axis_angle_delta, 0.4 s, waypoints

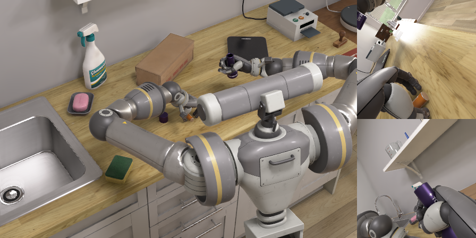R 606 -57 207, -27 95 -15, 91 30 29, 0, tips 1 48 93, 15 33 77, 5 32 62, -6 22 59, -14 24 65. L 612 50 17, 17 4 -99, -25 97 0, 33, tips 13 -17 104, 20 -63 105, 5 -62 105, -9 -34 55, -18 -32 50. Camera -750 573 1335, 70 -24 -67, -34 -94 -1

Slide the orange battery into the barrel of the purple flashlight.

right position: -0.1 0.0 0.1; rotation: 0.09 0.68 -0.73 0.4; thumb: 0.8 2.6 -2.0; index: -0.1 -0.2 -0.2; middle: 0.0 -0.4 -0.3; ring: -0.2 0.1 -0.6; little: 0.1 -0.1 -0.6
left position: 0.0 0.0 -0.6; rotation: -0.27 -0.96 -0.06 0.1; gripper: 3.1; thumb: 0.0 -0.1 0.0; index: 0.0 0.1 0.0; middle: 0.0 0.1 0.0; ring: 0.1 0.0 -0.1; little: 0.0 -0.1 0.0
